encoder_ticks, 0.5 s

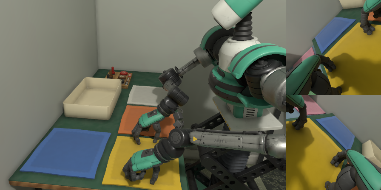R joints 58 6 -81 107 12 -100 78, 388 126 17, 2 -1 -100, 99 11 2, 49, tips 15 15 124, 24 79 125, 6 79 125, -10 40 66, -22 39 60. L joints 70 98 -88 132 48 -35 41, 401 320 17, 1 1 -100, -97 23 -1, 50, tips 15 -14 124, 24 -79 125, 6 -79 125, -10 -40 66, -21 -39 59. Torso joints 220. Base. Camera 409 823 557, 0 -90 -44, -100 -3 4
2704,2112,1127,3268,2189,910,2939,49,15,15,124,24,79,125,6,79,125,-10,40,66,-22,39,60,2842,3163,1044,3548,2595,1646,2512,50,15,-14,124,24,-79,125,6,-79,125,-10,-40,66,-21,-39,59,220,0,0,2048

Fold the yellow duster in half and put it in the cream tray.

2703,2112,1123,3267,2187,911,2941,8,16,40,120,23,64,124,6,64,123,-10,40,61,-21,40,56,2840,3162,1041,3546,2592,1649,2514,6,16,-41,120,23,-63,124,6,-64,123,-9,-40,61,-20,-40,55,220,0,0,2048
